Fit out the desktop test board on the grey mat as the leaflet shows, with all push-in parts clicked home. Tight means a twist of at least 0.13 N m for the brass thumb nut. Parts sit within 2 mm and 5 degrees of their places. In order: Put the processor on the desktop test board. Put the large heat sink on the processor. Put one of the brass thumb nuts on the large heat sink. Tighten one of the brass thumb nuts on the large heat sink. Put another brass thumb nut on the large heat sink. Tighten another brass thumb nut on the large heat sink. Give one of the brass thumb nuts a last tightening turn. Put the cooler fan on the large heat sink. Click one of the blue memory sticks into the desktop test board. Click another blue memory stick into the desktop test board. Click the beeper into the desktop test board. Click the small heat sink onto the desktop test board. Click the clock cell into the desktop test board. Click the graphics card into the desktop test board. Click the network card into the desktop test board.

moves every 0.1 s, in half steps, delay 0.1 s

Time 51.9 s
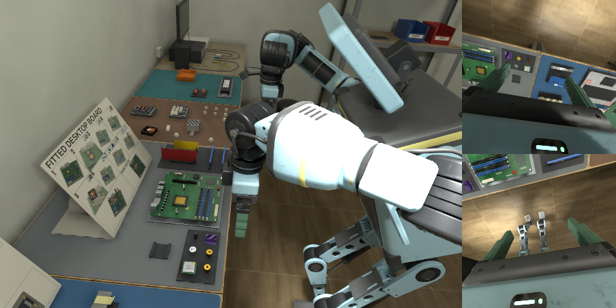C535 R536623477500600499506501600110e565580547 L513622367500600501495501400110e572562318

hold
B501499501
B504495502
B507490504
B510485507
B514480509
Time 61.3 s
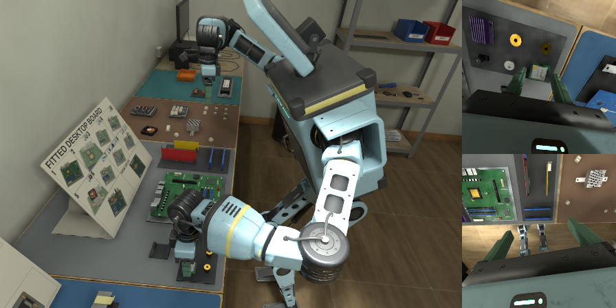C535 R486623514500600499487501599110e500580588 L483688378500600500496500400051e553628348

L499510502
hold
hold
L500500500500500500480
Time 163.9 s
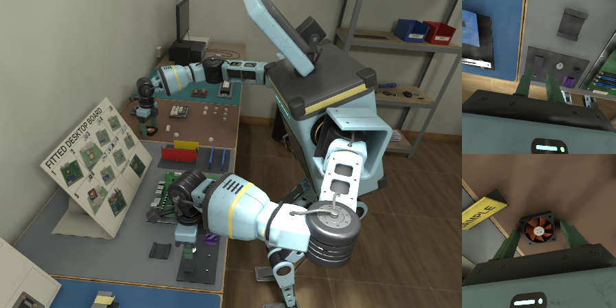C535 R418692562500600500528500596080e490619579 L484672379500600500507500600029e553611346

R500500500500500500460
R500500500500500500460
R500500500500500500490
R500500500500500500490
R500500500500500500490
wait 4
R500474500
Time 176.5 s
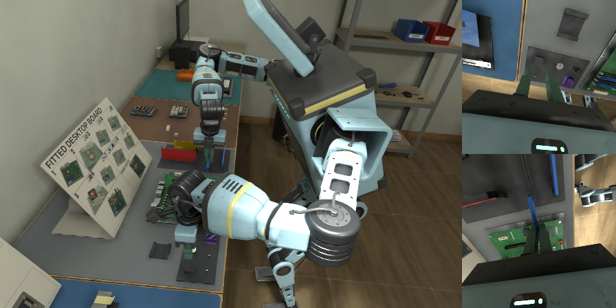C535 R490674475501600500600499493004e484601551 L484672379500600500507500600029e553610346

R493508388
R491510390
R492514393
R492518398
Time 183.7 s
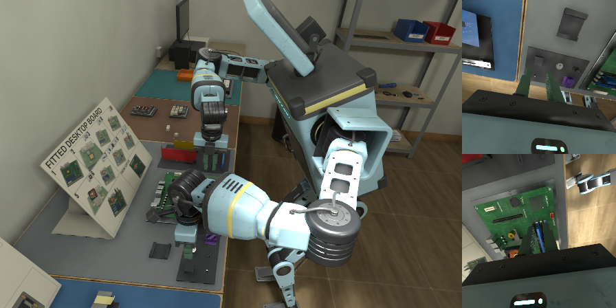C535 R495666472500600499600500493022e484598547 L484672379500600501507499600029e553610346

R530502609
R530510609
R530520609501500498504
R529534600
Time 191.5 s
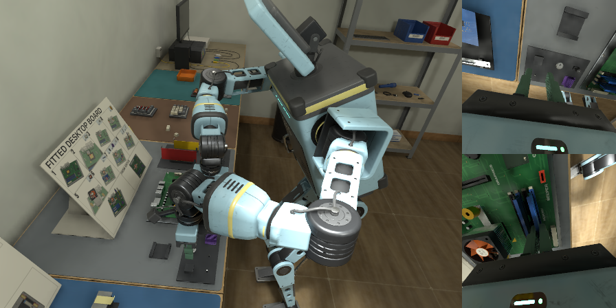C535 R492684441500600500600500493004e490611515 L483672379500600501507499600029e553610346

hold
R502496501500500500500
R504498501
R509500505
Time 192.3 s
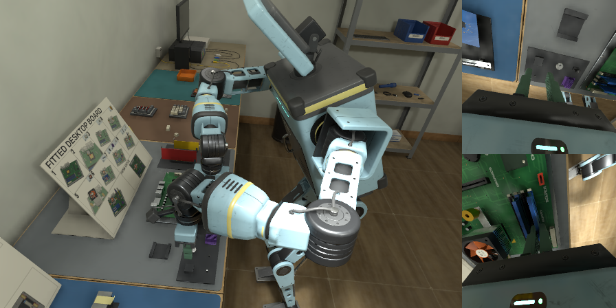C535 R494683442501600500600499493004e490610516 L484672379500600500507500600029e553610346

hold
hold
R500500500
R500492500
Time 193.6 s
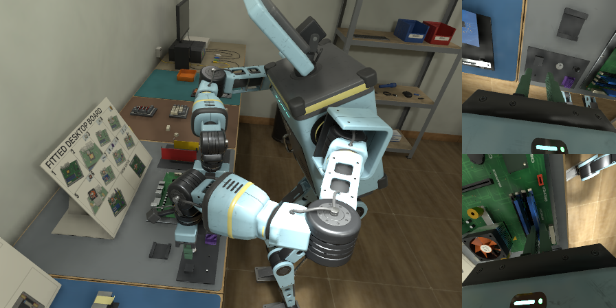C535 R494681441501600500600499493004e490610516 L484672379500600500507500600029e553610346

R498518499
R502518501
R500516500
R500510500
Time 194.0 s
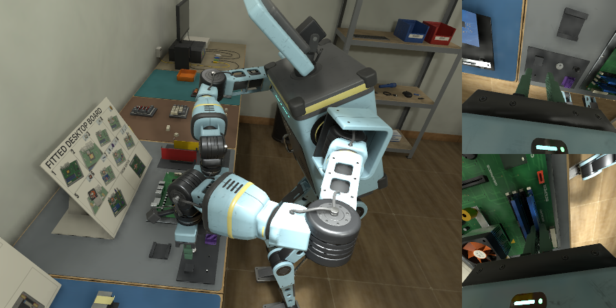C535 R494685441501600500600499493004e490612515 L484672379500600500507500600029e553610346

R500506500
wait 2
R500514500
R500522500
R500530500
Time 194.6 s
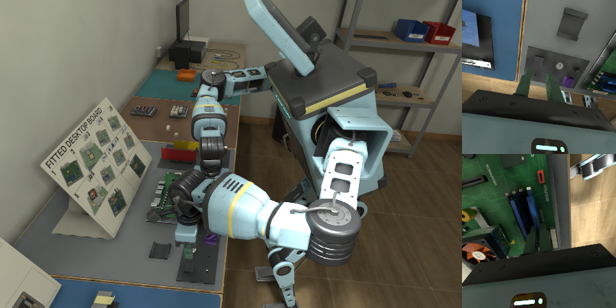C535 R494685441500600500600500493004e490612515 L484672379500600500507500600029e553610346

R500536500500500500500
hold
hold
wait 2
R500522500
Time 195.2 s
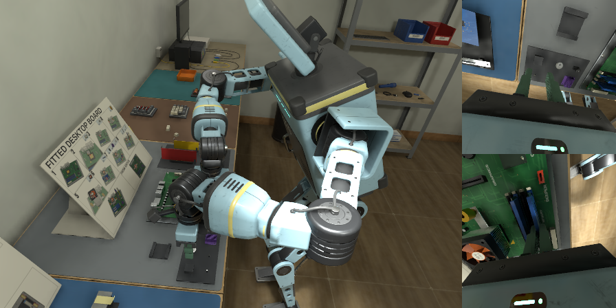C535 R494685441500600500600500493004e490612515 L484672379500600500507500600029e553610346

R500510500
R500502500
R500496500
hold
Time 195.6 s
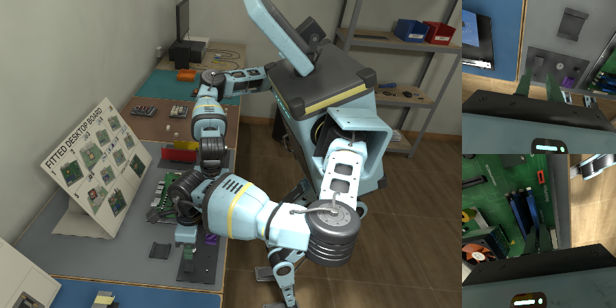C535 R494685441500600500600500493004e490612515 L484672379500600500507500600029e553610346

hold
R500496500500500500510
R500496500500500500509
R500496500
hold
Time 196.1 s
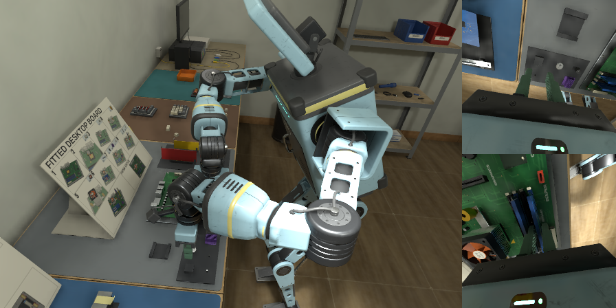C535 R494684441500600500600500493013e490611515 L484672379500600500507500600029e553610346

hold
hold
R500476500
R498450506500498500500 L499500504
R492434530500486500500 L501492521
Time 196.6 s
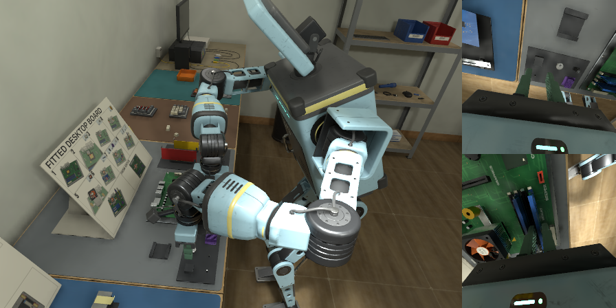C535 R493679442500600500600500493013e490608516 L484672379500600500507500600029e553610346

R485434556500474500504 L503486542
R478440574500468500500 L504492571
R476454580501466498500 L505506592
R476464580501464498500 L505526595e453504525
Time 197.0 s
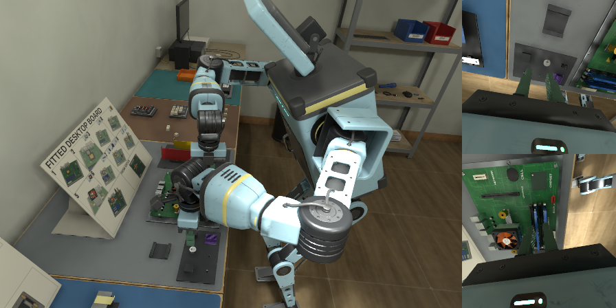C535 R489666456500600499599500516017e486601532 L484671394500600501507499600029e547610349

R477468583501462498504 L505544585500498500500
R477472583500462500500 L503550555
R477476583500462500500 L502548530500500500500
R476478580501464498500 L501528511
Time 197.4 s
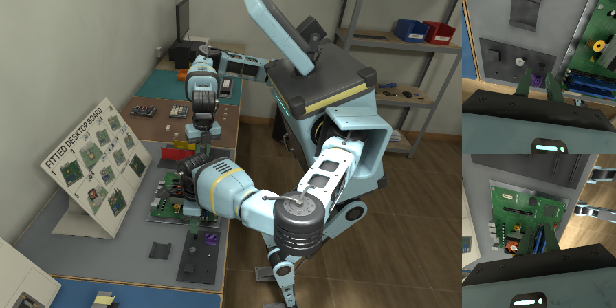C535 R484660474500600499590500543021e484598551 L485681407500600500506500600029e539613353

R478482581503464500504e510486576
R478484581502464501500
R476484580500464500500
R475488582501462498500
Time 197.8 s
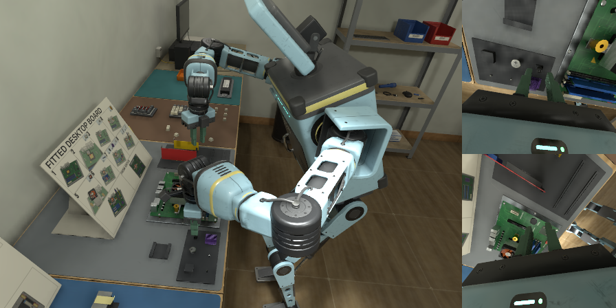C535 R479656492500600499575501566025e487596568 L485682407500600500506500600029e539613353

R477490583501462498504
R478492581501464498500
R477492583500462500500
R475496582500462500500
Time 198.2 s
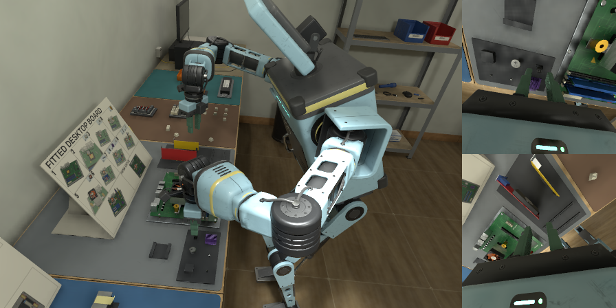C535 R473654510500600499553500585029e493598584 L485682407500600501506499600029e539613353

R476500580502464501504e534504561
R477502583503462500500e535506557
R478506581501462498500e534512551
R476518580500464500500e537514551
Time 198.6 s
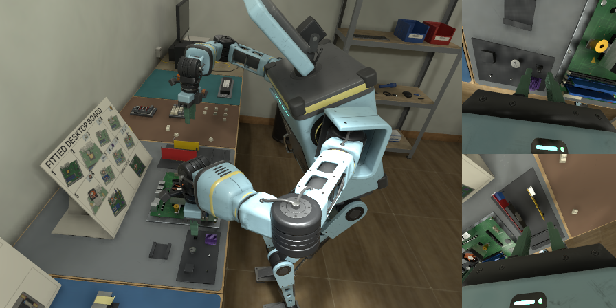C535 R468654528501600500527500596033e500600597 L485682407500600501506499600029e539614353

R479530577500466500500
R483538558500474500500
R490542533500484500503
R496528512
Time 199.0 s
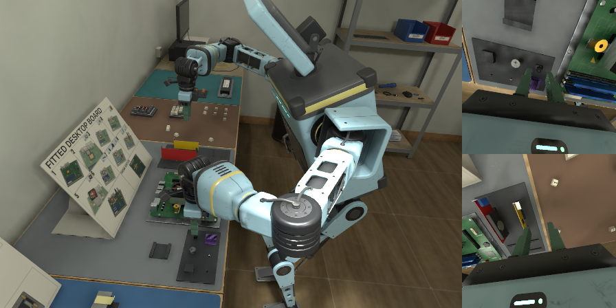C535 R464662541501600499508501600036e506604605 L485682407500600501506499600029e539614353

hold
hold
hold
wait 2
L500514500
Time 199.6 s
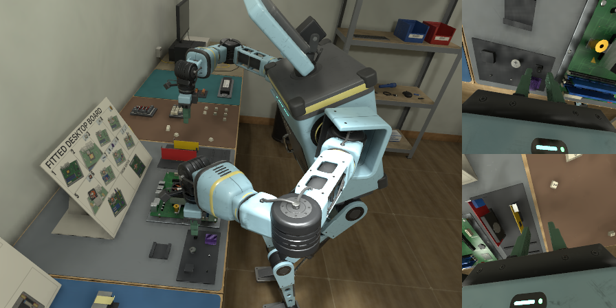C535 R464663541500600500507500600036e506605605 L485682407500600500506499600029e539614353

L500528503
L500534503500502500500
L500532500
L500522500
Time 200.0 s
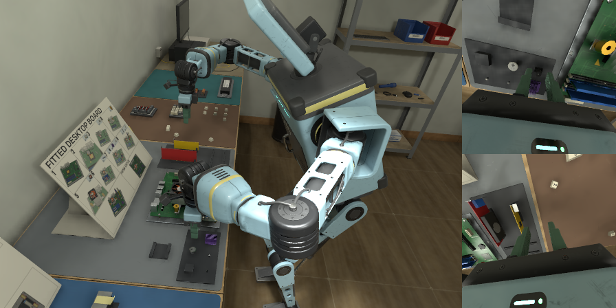C535 R464663541500600500507500600036e506605605 L485687407500600500507500600029e538617354

L500510500
hold
hold
L500500500500500500471
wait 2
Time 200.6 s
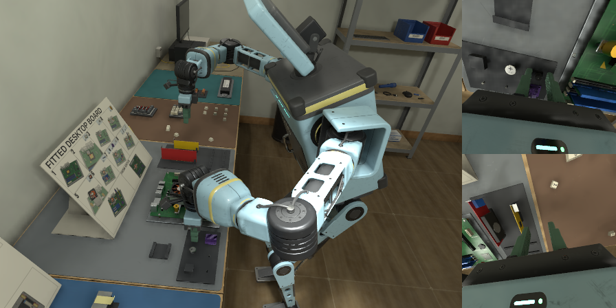C535 R464663541500600500507500600036e506605605 L485689407500600501507499600029e538617354

hold
hold
hold
hold
hold
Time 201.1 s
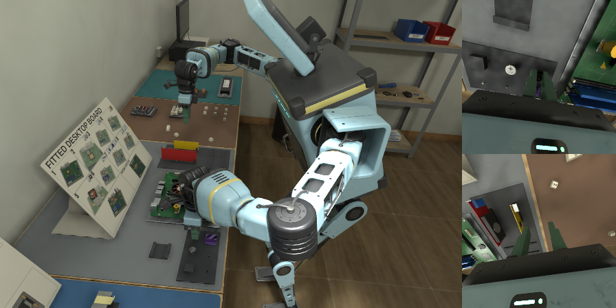C535 R464663541500600500507500600036e506605605 L485689407500600500507500600010e538617354

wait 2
L500478500e502484497
L502452501e502472497
L505428514
L510420530
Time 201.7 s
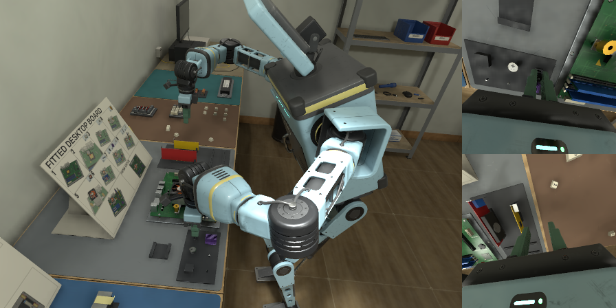C535 R464663541500600500508500600036e506605605 L485682408500600501507499600010e539612353

L517430556
L524446577
L527464589e454480537
L528480595e447484545
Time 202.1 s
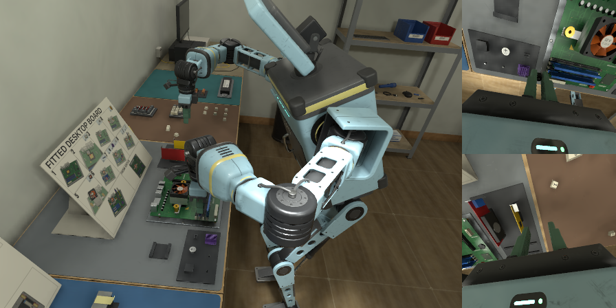C535 R464663541500600500508500600036e506605605 L489668421500600500507500600010e532608359

L530494596e445492551
L530504596502500501500
L530514596
L526526594
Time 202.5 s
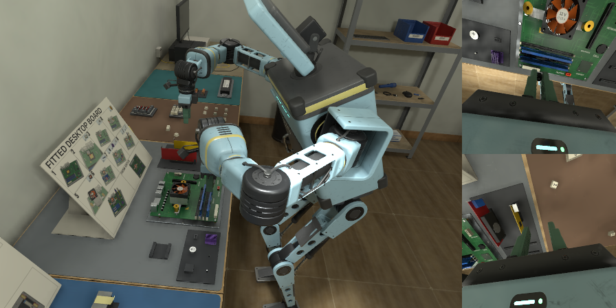C535 R464663541500600500508500600036e506605605 L496667442500600501507499600010e519607371

L525542585
L521554571
L513556545e477526540
L507548520
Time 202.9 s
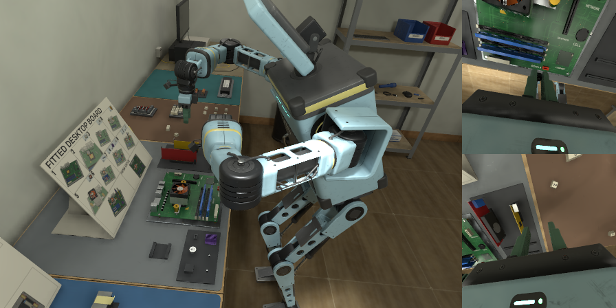C535 R464663541500600500508500600036e506605605 L501677460500600501507499600010e511613384

L504528505
hold
hold
hold
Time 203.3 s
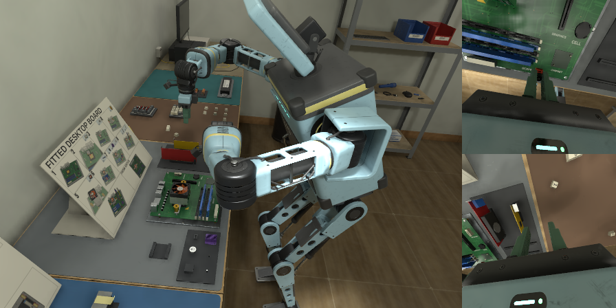C535 R464663541500600500507500600036e506605605 L501682461500600501507499600010e510615385

L497508500
L497516500500498500500
L500520500
L500516500
L500514500
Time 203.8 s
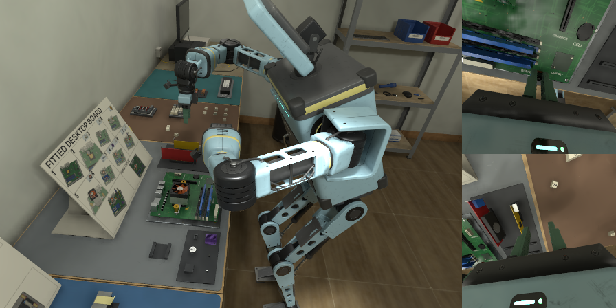C535 R464663541500600500507500600036e506605605 L501684461500600501506499600010e510617385

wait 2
L500516500
L500520500
L500522500
L500526500
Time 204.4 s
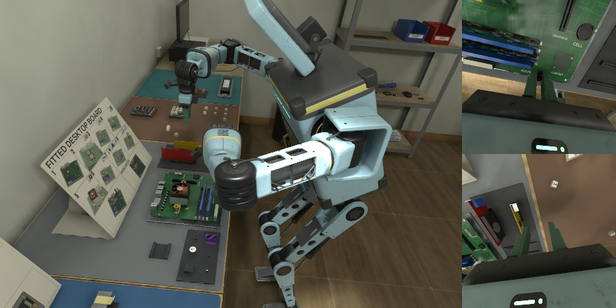C535 R465663541500600500508500600036e506605605 L501684461500600502506498600010e510617385

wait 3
L500528500
L500532500
hold
hold
L500534500
L500538500
hold
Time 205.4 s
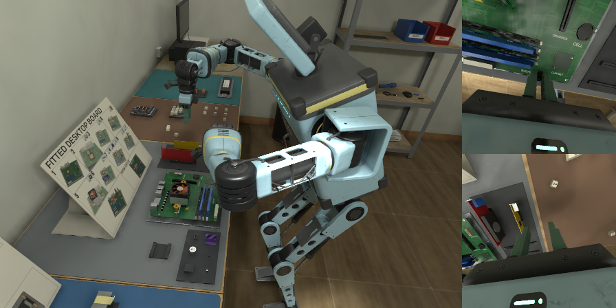C535 R465663541500600500507500600036e506605605 L501685461499600501506499600010e510617385

hold
hold
L502526501
L502516501
L502506501
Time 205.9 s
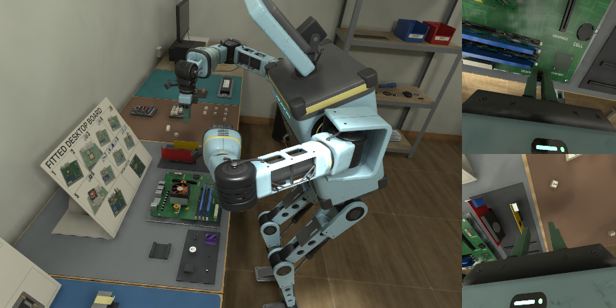C535 R464663541500600500508500600036e506605605 L501685461500600501506499600010e510617385

L502496501
hold
L500496500
hold
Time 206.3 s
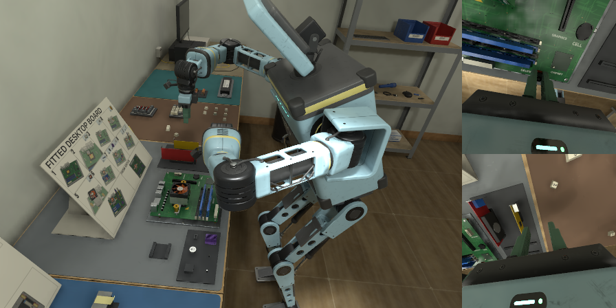C535 R464663541500600500508500600036e506605605 L501684461500600501506499600010e510617385

hold
L500494500
L500488500
L500490500
hold
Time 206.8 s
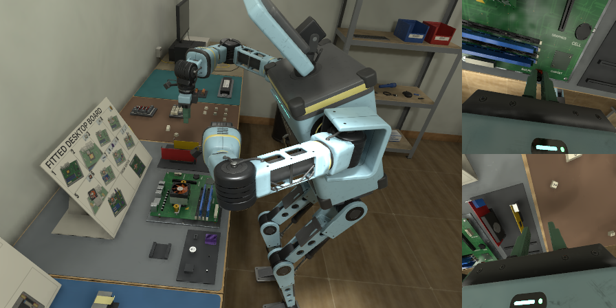C535 R464663541500600500508500600036e506605605 L501682461500600501506499600010e510616385

hold
hold
L500510500
L500520500499502502500
L500522500
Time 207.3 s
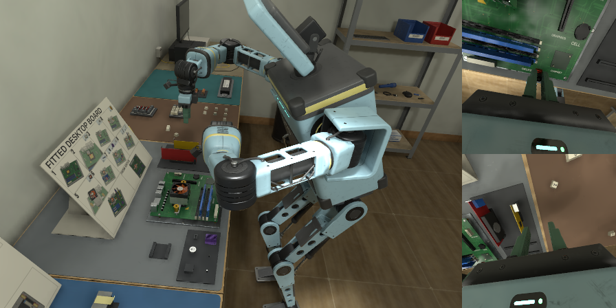C535 R464663541500600500508500600036e506605605 L501683461500600501506499600010e510617385

L500518500
L500514500
hold
hold
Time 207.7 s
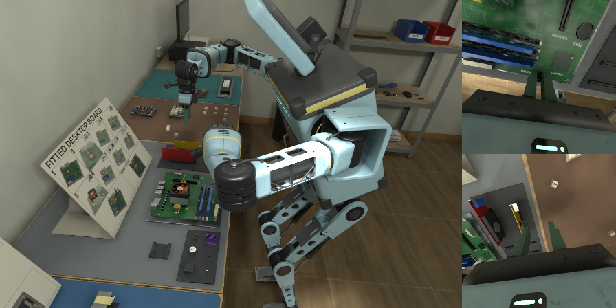C535 R464663541500600500507500600036e506605605 L501685461499600501507499600010e510617385

hold
L500522500
L500530500
L500538500
L500544500
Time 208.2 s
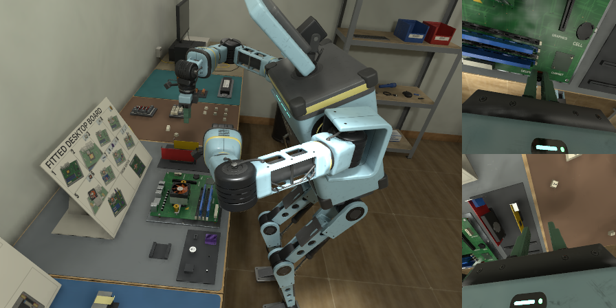C535 R465663541500600500507500600036e506605605 L501685461498600501507499600010e510617385

L500544500
hold
hold
L500522500
L500510500
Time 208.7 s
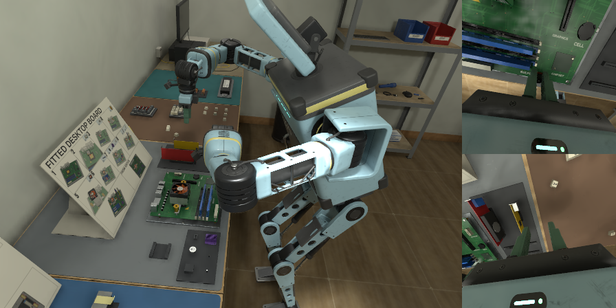C535 R465663541500600500507500600036e506605605 L501686461499600501507499600010e510618385

L500504500
L500498500
L500496500
Le499490502
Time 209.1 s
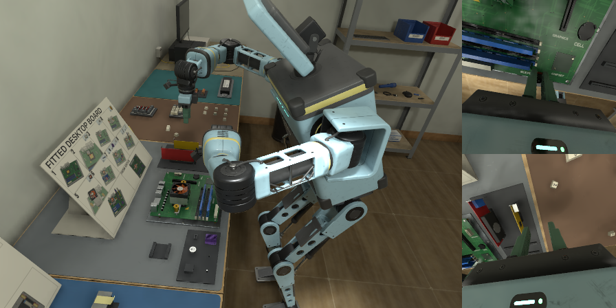C535 R464663541500600500508500600036e506605605 L501685461499600501507499600010e510618385

hold
hold
L500490500
L500480500
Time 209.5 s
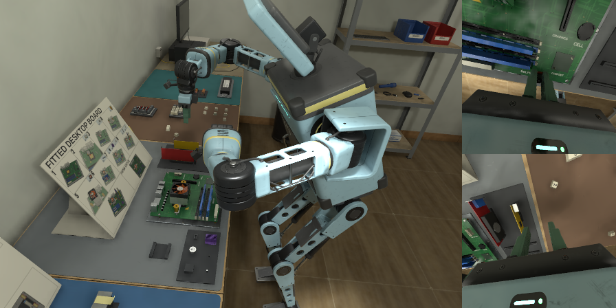C535 R464663541500600500508500600036e506605605 L501684461499600501507499600010e510616385

L500484500
hold
L500500500
hold
L500502500500500497500
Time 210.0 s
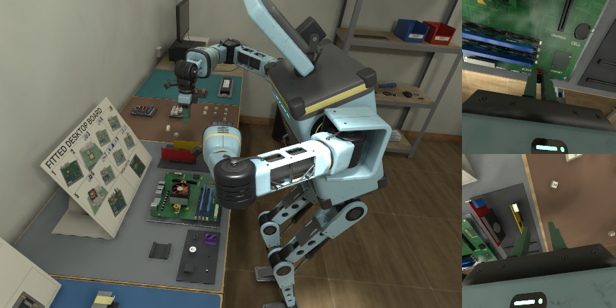C535 R464663541500600500508500600036e506605605 L501682461499600501507499600010e510615385

L502508501500500493500
L502514501500498490500
L503518500500500490500
L501518498499500494500
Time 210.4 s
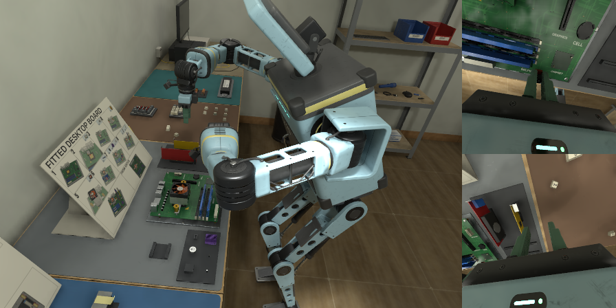C535 R464663541500600500508500600036e506605605 L501685461506600501507499600010e510617386

L500518500500500497500
L500514500
L500514500
hold
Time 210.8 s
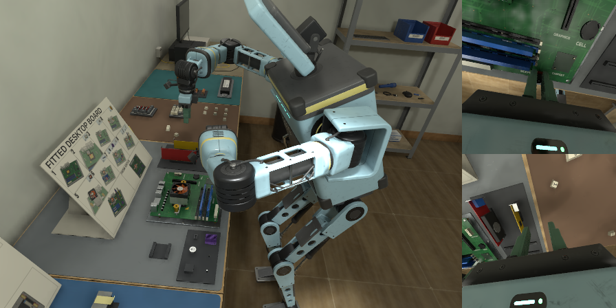C535 R464663541500600500507500600036e506605605 L501686461507600501507499600010e510618386

hold
L500524500
L500534500
L500544500
L500552500
hold
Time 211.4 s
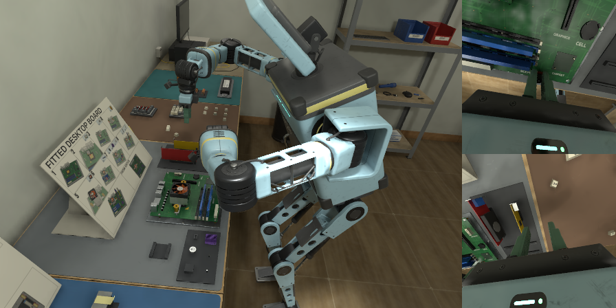C535 R465663541500600500507500600036e506605605 L501686461506600501507499600010e510619386

L494502501500500500500
hold
hold
R503498500
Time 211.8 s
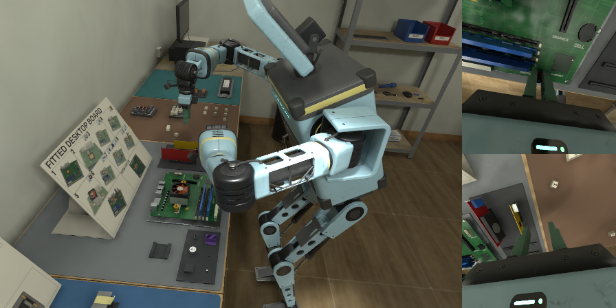C535 R464663541500600500508500600036e506605605 L500686461506600501507499600010e510619386

hold
L503504500
L506508499500500497500
hold
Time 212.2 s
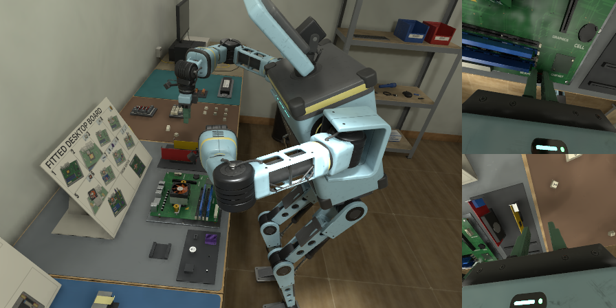C535 R464663541500600500508500600036e506605605 L500686461506600501507499600010e510619386

L508504499500500497500
L506500499
L506498499
hold
